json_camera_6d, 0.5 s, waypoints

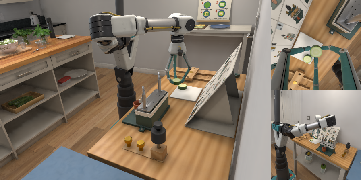R 216 -51 1057, 8 89 45, -87 -16 47, 42, tips 0 -27 199, 24 14 199, -24 15 199. Base. Camera 539, -8 -89 -44
{"arm": {"position": [0.216, -0.051, 1.057], "rotation": [-0.491, 0.424, -0.761, -0.868, -0.158, 0.471], "gripper": 0.042, "thumb": [0.000, -0.027, 0.199], "index": [0.024, 0.014, 0.199], "middle": [-0.024, 0.015, 0.199]}, "base": [0.000, 0.000, 0.000]}

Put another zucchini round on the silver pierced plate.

{"arm": {"position": [0.125, -0.126, 0.914], "rotation": [-0.490, 0.422, -0.762, -0.868, -0.162, 0.469], "gripper": 0.028, "thumb": [0.000, -0.018, 0.197], "index": [0.014, 0.008, 0.196], "middle": [-0.013, 0.008, 0.196]}, "base": [0.000, 0.000, 0.000]}
